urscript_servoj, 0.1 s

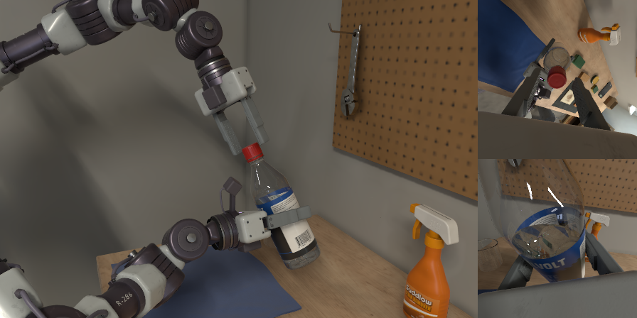R joints 33 37 -58 102 40 -31 -168, 695 -203 199, 100 6 5, 4 -93 37, 71. L joints 117 -7 -102 63 -63 18 -161, 620 -155 327, 32 -34 -88, 43 -78 45, 58. Torso joints 798. Camera 304 -829 517, 38 88 -28, 92 -40 0
servoj([0.5750, 0.6421, -1.0098, 1.7768, 0.6920, -0.5324, -2.9293]) # right
rq_move(81) # right
servoj([2.0470, -0.1202, -1.7735, 1.0959, -1.0922, 0.3113, -2.8075]) # left
rq_move(113) # left
set_torso([0.798])

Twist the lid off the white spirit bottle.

servoj([0.5749, 0.6426, -1.0098, 1.7797, 0.6937, -0.5327, -2.9325]) # right
rq_move(91) # right
servoj([2.0275, -0.1364, -1.7870, 1.0762, -1.0779, 0.3044, -2.8122]) # left
rq_move(211) # left
